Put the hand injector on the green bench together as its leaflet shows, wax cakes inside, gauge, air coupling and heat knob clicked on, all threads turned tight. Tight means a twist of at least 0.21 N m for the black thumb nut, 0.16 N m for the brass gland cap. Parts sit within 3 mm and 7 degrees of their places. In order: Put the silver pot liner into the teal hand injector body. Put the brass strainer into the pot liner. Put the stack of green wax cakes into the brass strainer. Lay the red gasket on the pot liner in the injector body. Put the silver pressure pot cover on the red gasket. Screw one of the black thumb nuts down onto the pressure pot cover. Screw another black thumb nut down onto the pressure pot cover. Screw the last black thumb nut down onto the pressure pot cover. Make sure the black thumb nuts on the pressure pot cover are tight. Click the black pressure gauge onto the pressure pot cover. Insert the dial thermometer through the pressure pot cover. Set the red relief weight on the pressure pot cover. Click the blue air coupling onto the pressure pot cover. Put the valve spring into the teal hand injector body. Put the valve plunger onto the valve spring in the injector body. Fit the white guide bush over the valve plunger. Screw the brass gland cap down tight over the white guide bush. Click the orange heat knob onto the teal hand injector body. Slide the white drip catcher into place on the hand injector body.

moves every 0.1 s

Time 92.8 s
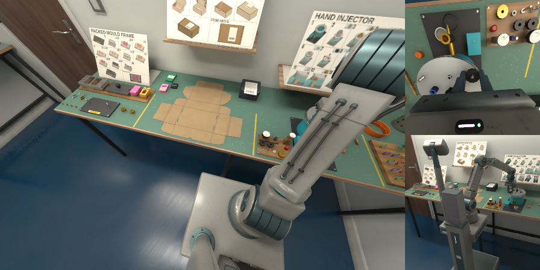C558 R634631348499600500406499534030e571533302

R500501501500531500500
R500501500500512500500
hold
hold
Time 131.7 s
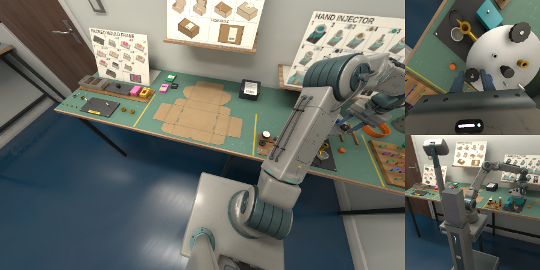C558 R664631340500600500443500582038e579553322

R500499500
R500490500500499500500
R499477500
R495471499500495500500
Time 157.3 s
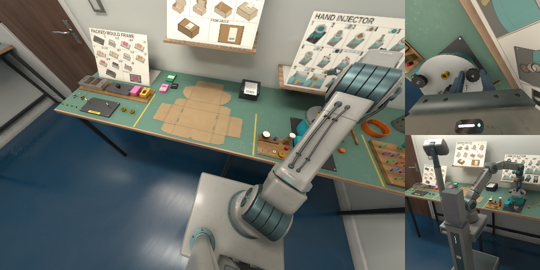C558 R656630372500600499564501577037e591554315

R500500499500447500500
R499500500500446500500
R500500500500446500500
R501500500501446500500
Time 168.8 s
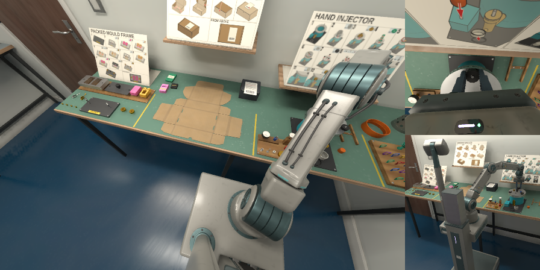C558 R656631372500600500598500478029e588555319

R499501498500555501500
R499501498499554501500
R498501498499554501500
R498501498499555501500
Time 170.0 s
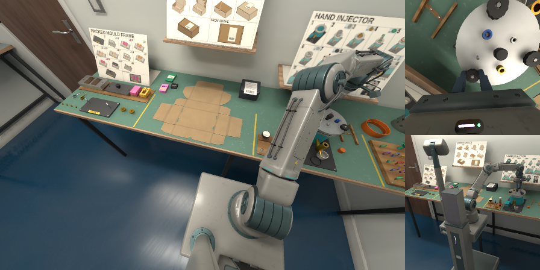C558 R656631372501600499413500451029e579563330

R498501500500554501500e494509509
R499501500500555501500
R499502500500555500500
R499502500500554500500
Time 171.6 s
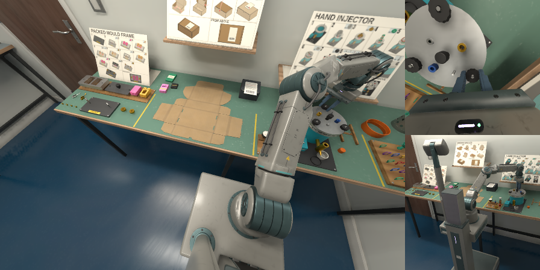C558 R656631372500600500451500587029e576570336

hold
R500500500500500500500
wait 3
R500500500500500500510
R500500500500500500509
hold
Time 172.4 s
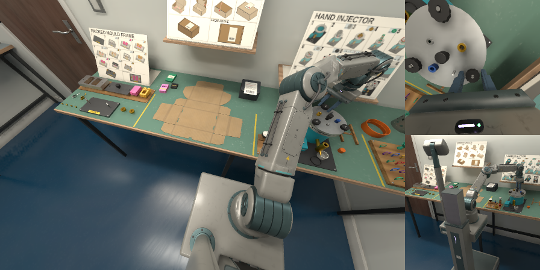C558 R656631372500600500451500587038e576570336

hold
R500500500500492500500
R500501500500473500500
R500501499500457500500
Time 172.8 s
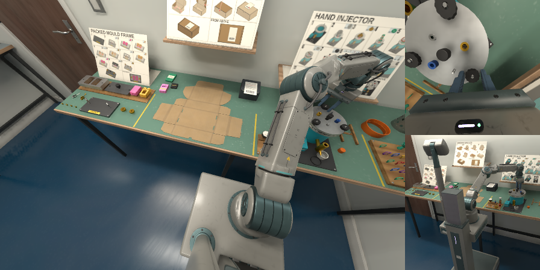C558 R656631372500600500437500578038e576569335

R500501499500450500500
R500500500500448500500
R500500500500448500500e503494495
R500499500500449500500
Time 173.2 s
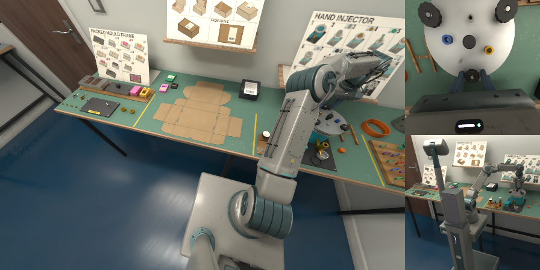C558 R656631372500600500401500514038e577566333

R500500500500449500500
R501499500500456500500
R500499500500476500500
R499500500500493500500
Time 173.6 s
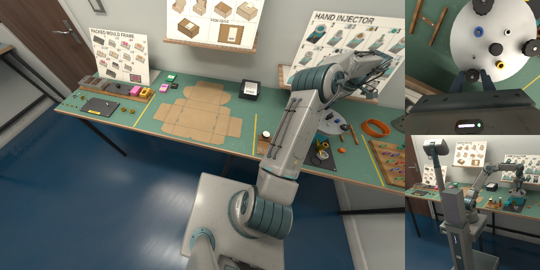C558 R656631372500600499410500457038e579563330

hold
R500500500500500500485
hold
hold
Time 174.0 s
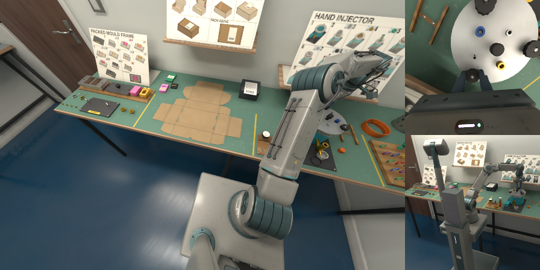C558 R656631372500600500410500456029e579563330

hold
R499500499500500500493
R499500499500500500504
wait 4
R499500499500511500500
R499500499500519500500
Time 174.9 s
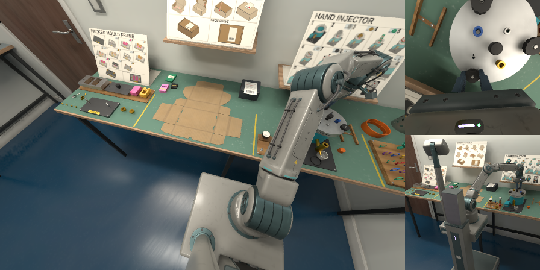C558 R656631372500600500407500464029e579563330

R499500499500515500500
hold
hold
R500500500500500500500
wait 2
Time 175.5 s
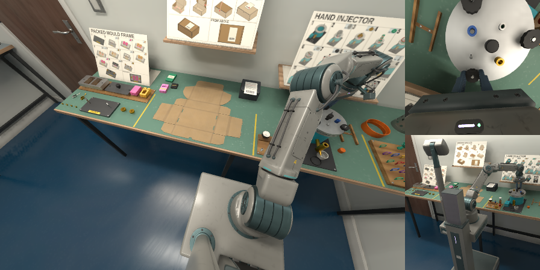C558 R656631372501600500404500470029e579564331

hold
R500500500500500500510
R500500500500500500508
R500499500
R500489499500501500500
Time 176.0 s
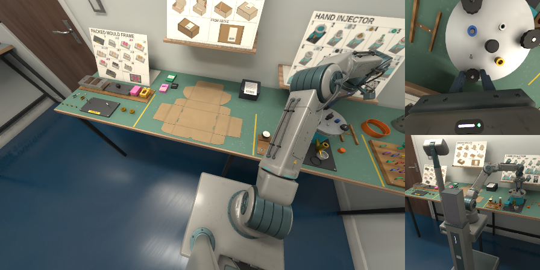C558 R656631372500600500404500470037e579564331

R499476498
R493474492
R486481484500499500503
R474491473
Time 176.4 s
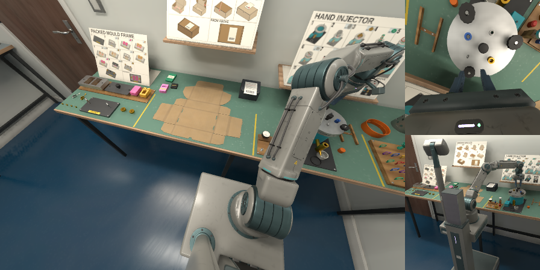C558 R654622369500600500404500471040e575558328

R465497462
R460500458
R462502459e463469478
R473507470e474481485
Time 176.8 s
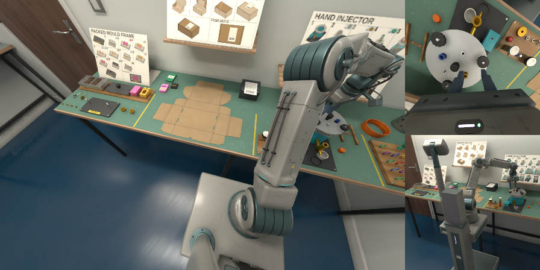C558 R638622352501600500405501470040e559543319

R485511483
R495515493
R499517498
R500514500
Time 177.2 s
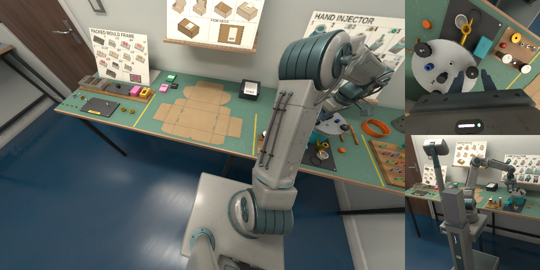C558 R634628348501600500405500470040e556541318

R500509500500500500483
R500505500
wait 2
R500502500500500500493
R500502500500500500504
hold
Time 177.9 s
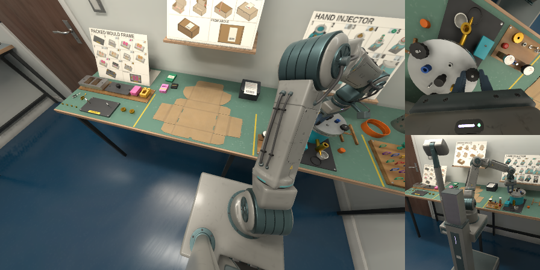C558 R634630348500600500405501470030e556542319

hold
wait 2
R500502500499510500500
R500502500499521500500
R500502500500526500500
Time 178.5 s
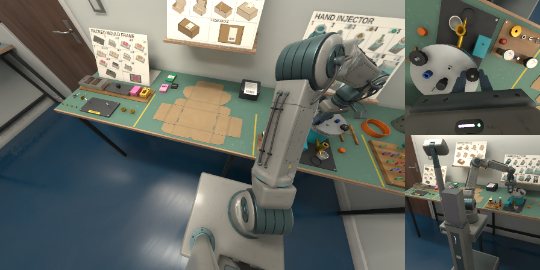C558 R634630348500600500401500488030e555543320

R500502500500525500500
R500502500500517500500
hold
hold
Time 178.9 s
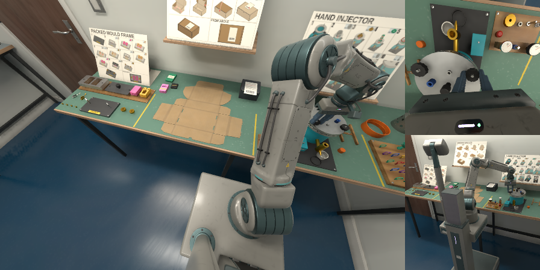C558 R634630348501600500400501506030e554544321

R500500500500500500500
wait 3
R500500500500500500510
R500500500500500500508
R500499500
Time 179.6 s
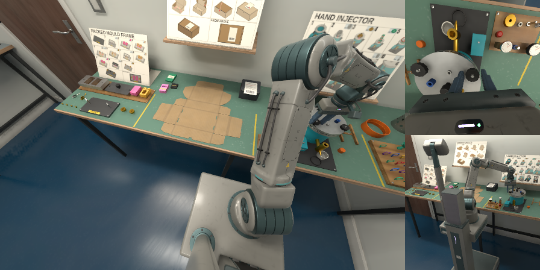C558 R634630348501600500400501506040e554544321

R500491500500501500500
R501481499
R505477498500499500500
R513480496500496500500
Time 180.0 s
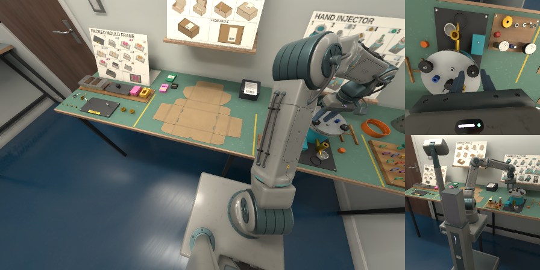C558 R635623347501600500400501506038e554542319

R526491493500492500500
R540502490500488500503
R548508487500486500500
R550509487500486500500
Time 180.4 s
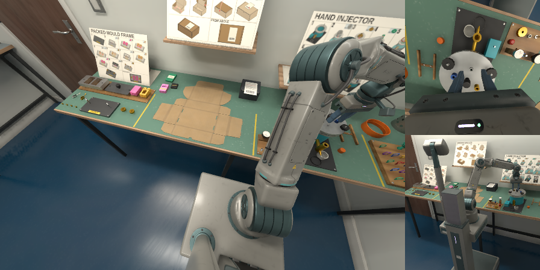C558 R650623343500600500400500490041e567545320

R541508489500488500500
R530509492500491500500
R516511496
R505514499
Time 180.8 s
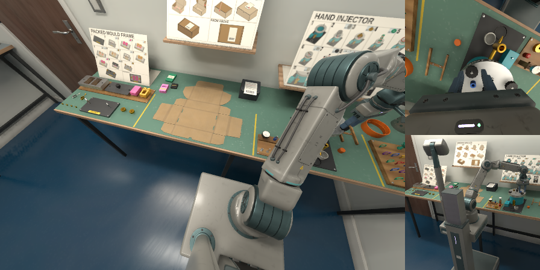C558 R663627340500600499403500477041e579551320

R500512500
R499508500
hold
R500501500
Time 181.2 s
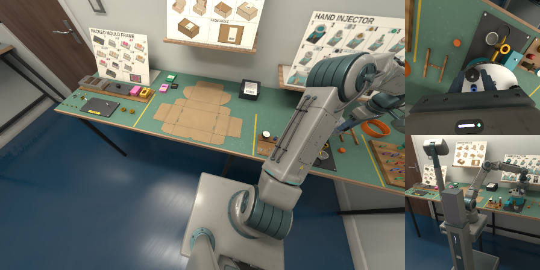C558 R664630340500600500403500477041e580552321

R500500500500500500483
hold
hold
hold
R500500500500500500492
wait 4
R500501500
hold
hold
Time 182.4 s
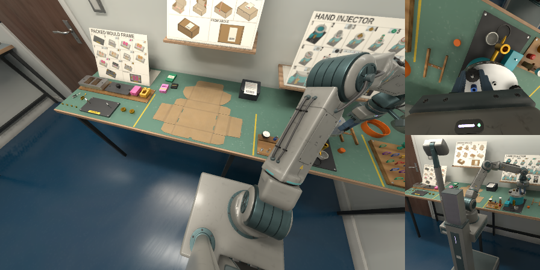C558 R664630340500600500403500477030e580552321

R500501500500510500500
R500501500500521500500e497507508
R500501500500526500500
R500501500500525500500
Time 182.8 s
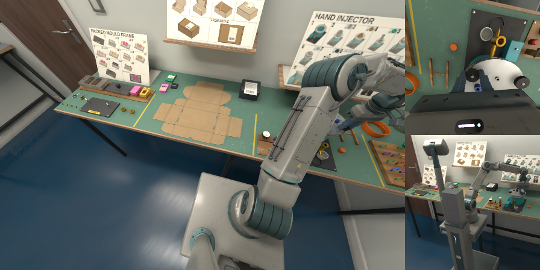C558 R664630340500600500400500505030e579554323

R500501500500516500500
hold
hold
R500501500500508500500
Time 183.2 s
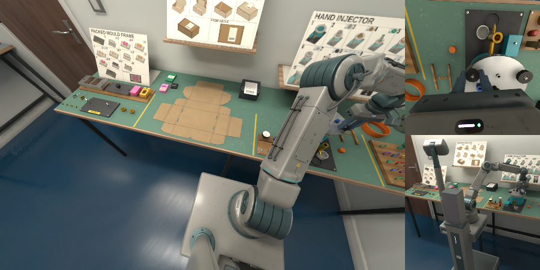C558 R664630340500600500401500515030e578554324

R500501500500514500500
R500501500500511500500
hold
hold
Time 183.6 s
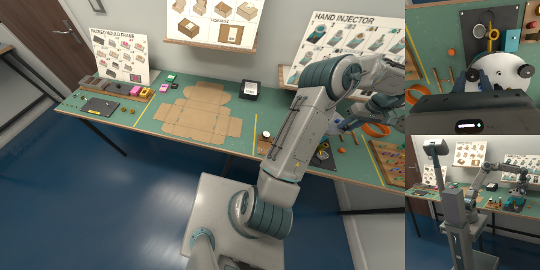C558 R664630340500600500403500525030e578555325

R500501500500502500510
R500501500500502500507
hold
hold
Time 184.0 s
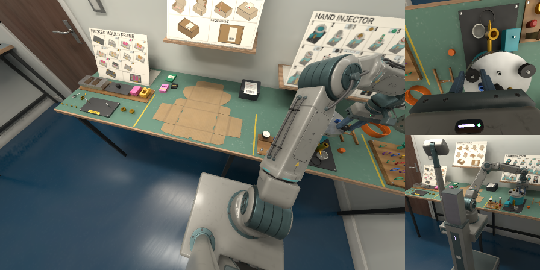C558 R663631340500600500404500527037e578555325

R500497500
R500487500
R498476499500498500500
R489476499500492500500
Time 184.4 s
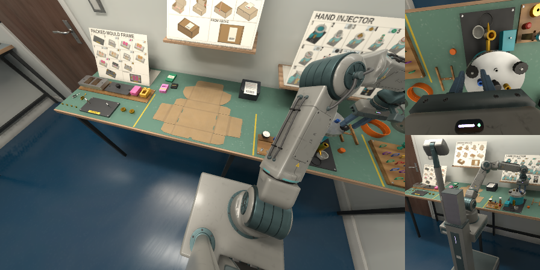C558 R663624340500600500403501525037e577553323

R477484501500485500512
R459495503500477500500
R446502504500470500500e456473487
R437505504500466500500
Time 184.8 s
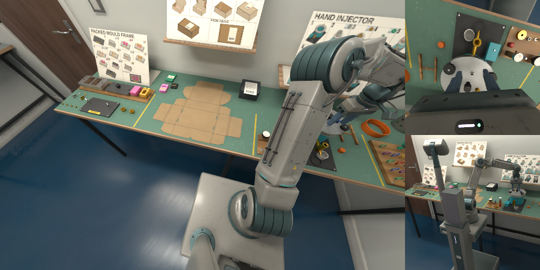C558 R644623341501600500401501488049e564543318

R435506504499464500500
R435506503499463500500
R435506503500464501500
R435506504500464501500
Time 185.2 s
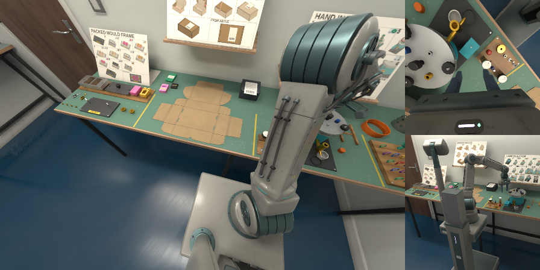C558 R616625342500600500421501439049e548531305

R436506504499464500500
R436507504499463500500
R438510503500464501500
R450520502500472501500
